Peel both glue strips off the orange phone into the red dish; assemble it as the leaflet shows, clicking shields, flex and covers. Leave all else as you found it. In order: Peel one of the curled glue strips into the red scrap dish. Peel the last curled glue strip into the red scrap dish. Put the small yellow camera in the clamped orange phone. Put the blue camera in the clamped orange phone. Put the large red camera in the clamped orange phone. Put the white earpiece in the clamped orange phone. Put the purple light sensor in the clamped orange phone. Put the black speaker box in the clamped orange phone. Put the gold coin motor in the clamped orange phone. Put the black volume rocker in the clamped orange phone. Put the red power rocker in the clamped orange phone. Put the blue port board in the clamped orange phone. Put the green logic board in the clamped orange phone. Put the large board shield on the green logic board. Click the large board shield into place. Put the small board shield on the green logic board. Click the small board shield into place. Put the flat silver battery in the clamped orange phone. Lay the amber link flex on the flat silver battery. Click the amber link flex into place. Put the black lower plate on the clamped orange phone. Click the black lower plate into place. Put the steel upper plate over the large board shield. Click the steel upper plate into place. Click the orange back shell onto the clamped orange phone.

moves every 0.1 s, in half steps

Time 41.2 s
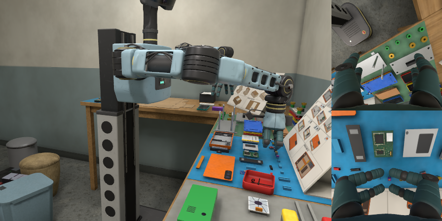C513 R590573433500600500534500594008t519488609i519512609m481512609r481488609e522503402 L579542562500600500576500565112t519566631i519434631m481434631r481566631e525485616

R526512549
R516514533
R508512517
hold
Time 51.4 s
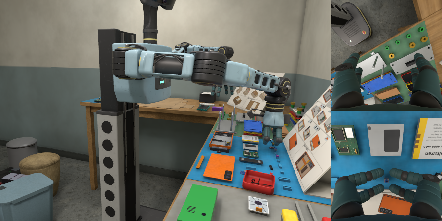C513 R597576447500600500533500594009t519488609i519513609m481513609r481487609e529505414 L579542562500600500576500565112t519566631i519434631m481434631r481566631e525484616

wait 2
R497506497500498500500
R497516497500496500500
R497522497
R499520498
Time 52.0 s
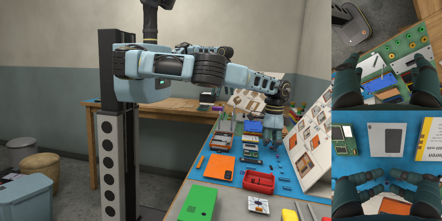C513 R597578447500600500532500595009t519488609i519513609m481513609r481487609e529507415 L579542562500600500576500565112t519566631i519434631m481434631r481566631e525484616

R499514498
hold
hold
hold
Rt500505500i500495500m500495500r500505500
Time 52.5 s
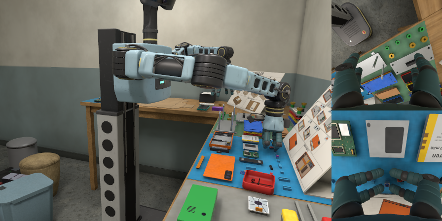C513 R597579447500600500531500595009t519488609i519513609m481513609r481487609e529508415 L579542562500600500576500565112t519566631i519434631m481434631r481566631e525484616

hold
Rt500505500i500495500m500495500r500505500
Rt500505500i500495500m500495500r500505500
Rt500501499i500498499m500498499r500502499
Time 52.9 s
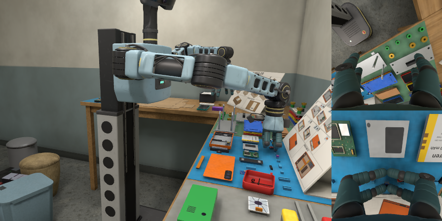C513 R597579447500600500531500595000t519494610i519507609m481508610r481492610e529508415 L579542562500600500576500565112t519566631i519434631m481434631r481566631e525484616

Rt500502498i500497497m500496497r500504497
Rt500501498i500498498m500498497r500503497
Rt500501499
Ri500499499
Rm500497498r500502498
R496498501
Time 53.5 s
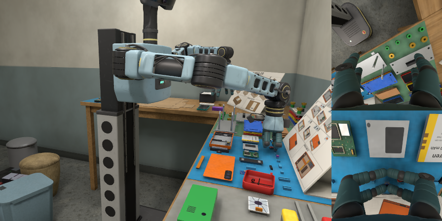C513 R597579447500600500532500595000t519494609i519507609m481508609r481492609e529508415 L579542562500600500576500565112t519566631i519434631m481434631r481566631e525484616

R487488501
R475478501
R447470506e479470455
R416468510
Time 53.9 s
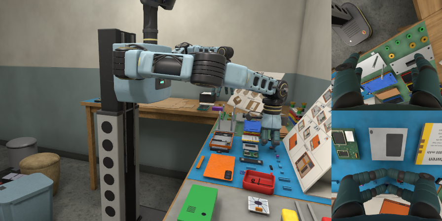C513 R594577447500600499532500595000t519494609i519507609m481508609r481492609e528506412 L579542562500600500576500565112t519566631i519434631m481434631r481566631e525484616

R382470515
R360472518501502502500
R354478518e442474424
R361486516501502502500e450478441
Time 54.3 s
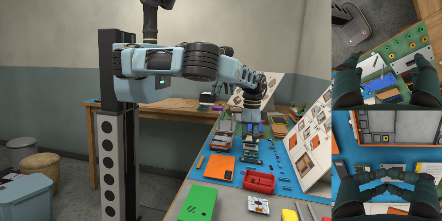C513 R575573450501600500532500595000t519494609i519507609m481508609r481492609e520500399 L579542562500600500576500565112t519566631i519434631m481434631r481566631e525484616

R380496515
R401504512
R427512509
R451516505
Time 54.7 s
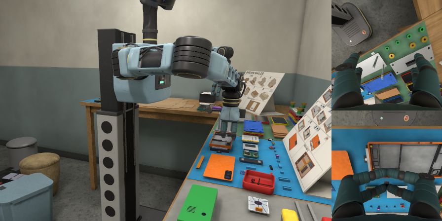C513 R558573452501600500532500595000t519494609i519507609m481508609r481492609e514498392 L579542562500600500576500565112t519566631i519434631m481434631r481566631e525484616

R470514502
hold
hold
hold
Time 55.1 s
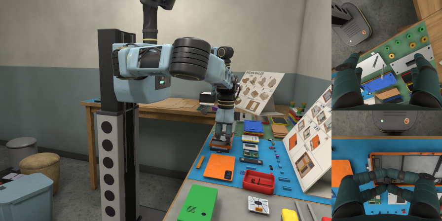C513 R554575453500600500533500595000t519494609i519507609m481508609r481492609e513499391 L579542562500600500576500565112t519566631i519434631m481434631r481566631e525484616

hold
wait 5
R498504501
R498510501500502500500
R498516501
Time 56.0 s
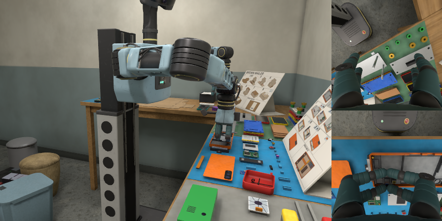C513 R554575453500600500533500594000t519494609i519507609m481508609r481492609e513500392 L579542562500600500576500565112t519566631i519434631m481434631r481566631e525484616

R498516501
R498512499
hold
Rt500499500i500500499m500499499r500501499
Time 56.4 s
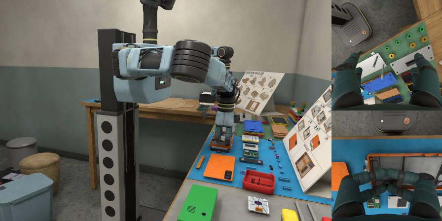C513 R554577453500600500533500594000t519494609i519507609m481508609r481492609e514501392 L579542562500600500576500565112t519566631i519434631m481434631r481566631e525484616

Rt500497500i500503500m500502499r500499499
R498500499t500495500i500504501m500503500r500497500
Rm500503500
hold
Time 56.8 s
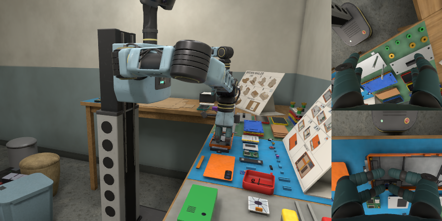C513 R554577453500600500533500594005t519489609i519510609m481510609r481490609e514501392 L579542562500600500576500565112t519566631i519434631m481434631r481566631e525484616

hold
R498496499i500501500r500499500
R498492499
R498486499
R496482499
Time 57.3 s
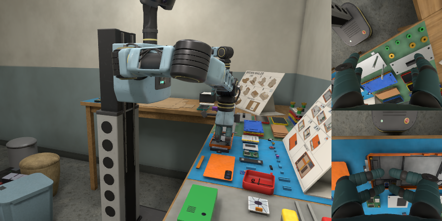C513 R555577453500600500533500594007t519489609i519511609m481511609r481489609e513500392 L579542562500600500576500565112t519566631i519434631m481434631r481566631e525484616

R496480499
R498482499
R498486499
hold
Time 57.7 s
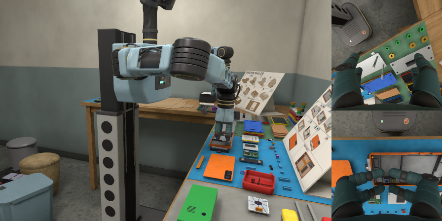C513 R554574453500600500533500594007t519489609i519512609m481511609r481488609e513499392 L579542562500600500576500565112t519566631i519434631m481434631r481566631e525484616

hold
hold
hold
R509492498t500493500i500506500m500507500r500494500
R525486499501496498500
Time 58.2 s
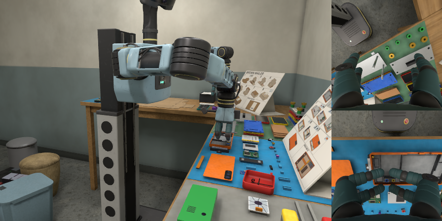C513 R555573453500600500533500594010t519487609i519513609m481512609r481487609e513499392 L579542562500600500576500565112t519566631i519434631m481434631r481566631e525484616

R552482498501492498500t500495500i500505500r500495500
R579482499501486498500e532494534
R609484496500482500500e545496549
R631484498500478500500
